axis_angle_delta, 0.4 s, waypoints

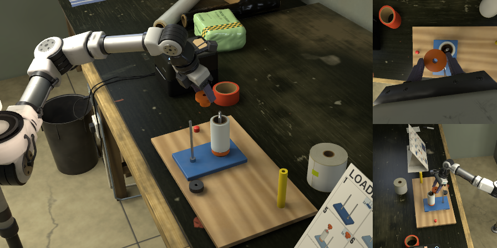R 755 259 244, 36 22 -91, 50 -86 -1, 54. Camera 605 -952 995, 6 82 -57, 99 -11 -6

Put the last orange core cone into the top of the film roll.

position: 2.8 -1.6 -0.3; gripper: 4.4
